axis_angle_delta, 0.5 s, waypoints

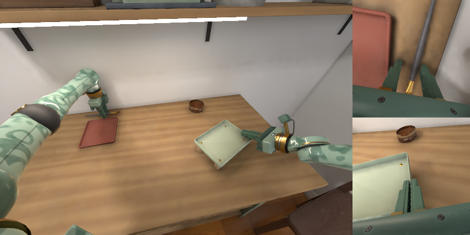R 620 -131 64, 50 73 -46, 82 -57 -1, 2. L 568 576 16, 3 2 -100, 89 45 3, 34. Base. Head 19 43. Camera 178 27 496, 69 24 -68, 32 -95 0

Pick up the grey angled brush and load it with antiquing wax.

right position: -0.1 0.0 -0.6; rotation: -0.37 0.83 -0.42 0.6; gripper: 0.0
left position: 0.2 0.1 -0.7; rotation: 0.86 -0.38 0.34 0.2
base: 0.0 0.0 0.0
